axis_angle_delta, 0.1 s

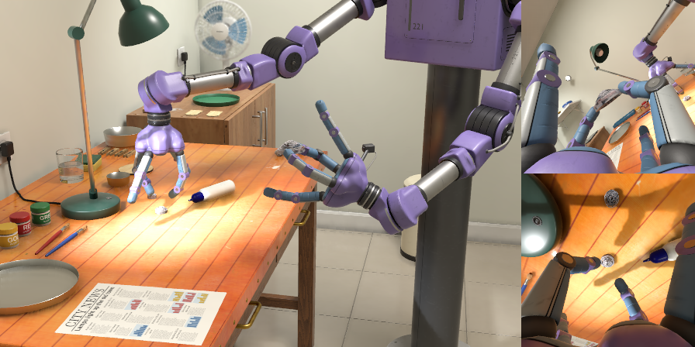R 745 -436 62, 4 2 -100, -35 94 0, 45, tips 0 -32 179, 146 0 157, 0 32 179, -146 0 158. L 697 -20 236, 42 -77 48, -87 -50 -4, 57, tips 0 39 178, 122 0 175, 0 -38 178, -116 0 177. Camera 1916 990 681, -70 -64 -30, -67 74 -1

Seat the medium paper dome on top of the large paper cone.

right position: 0.1 0.1 -2.9; rotation: -0.04 -0.27 -0.96 0.5; gripper: 4.5; thumb: 0.0 0.0 0.0; index: 0.0 0.0 0.0; middle: 0.0 0.0 0.0; ring: -0.1 0.0 0.0
left position: 0.0 0.0 0.0; gripper: 4.3; thumb: 0.0 -0.4 -0.2; index: 0.6 0.0 -0.5; middle: 0.0 0.8 -0.3; ring: 0.0 0.0 0.0
